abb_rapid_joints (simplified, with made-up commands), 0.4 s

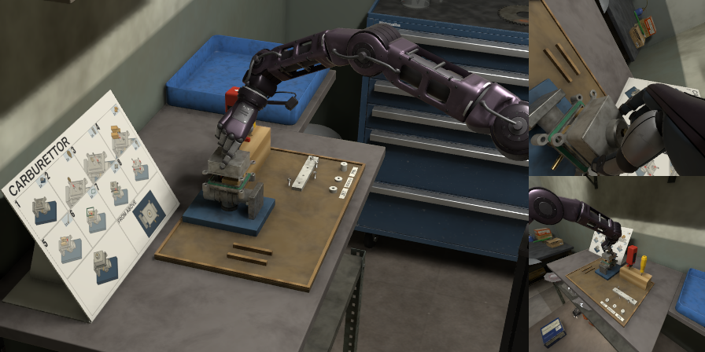R joints 37 113 -123 48 41 62 45, 52 -739 1059, 2 -35 -94, 100 8 0, 40, tips 13 5 105, 13 77 107, 6 37 53, -9 35 47, -18 35 43. Torso joints 752. Base. Camera 1494 -35 2002, -78 -34 -53, -40 91 1
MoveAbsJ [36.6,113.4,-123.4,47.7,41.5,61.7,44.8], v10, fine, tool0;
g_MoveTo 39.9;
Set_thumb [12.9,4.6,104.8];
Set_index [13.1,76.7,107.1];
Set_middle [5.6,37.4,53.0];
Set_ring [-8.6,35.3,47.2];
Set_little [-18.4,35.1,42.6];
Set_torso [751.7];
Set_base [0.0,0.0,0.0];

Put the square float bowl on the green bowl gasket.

MoveAbsJ [39.9,111.5,-127.1,46.1,42.2,61.9,43.7], v40, fine, tool0;
g_MoveTo 24.6;
Set_thumb [13.7,19.5,104.3];
Set_index [13.7,63.1,108.3];
Set_middle [5.6,37.5,53.1];
Set_ring [-8.7,35.4,47.2];
Set_little [-18.1,35.1,42.5];
Set_base [0.0,-0.1,0.0];
